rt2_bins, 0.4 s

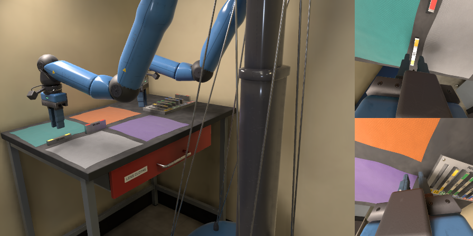R 524 -85 859, -6 -2 -100, 47 -88 -1, 26. L 537 347 869, 0 0 -100, -100 -5 0, 24. Base. Camera -507 885 1210, 62 -73 -29, -77 -64 -3

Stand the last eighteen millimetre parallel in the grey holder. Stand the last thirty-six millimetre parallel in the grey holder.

0 128 179 129 130 125 181 183 127 128 124 128 128 128 189 128 128 128
